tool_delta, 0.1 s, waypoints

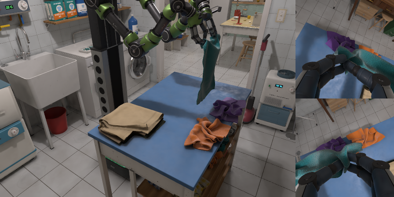R 277 317 1109, 38 89 -27, -77 14 -63, 0, tips 0 -7 141, 12 10 144, -12 9 144. L 366 316 1236, 38 88 -27, -32 -14 -94, 0, tips 0 6 141, 12 -6 143, -12 -6 143. Base. Camera 1638, -2 51 86, 100 3 0

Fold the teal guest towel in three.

R500501500500500500501t500521487i500482491m500483491 L500501500500499500500t500480487i500517491m500517491 B500500500
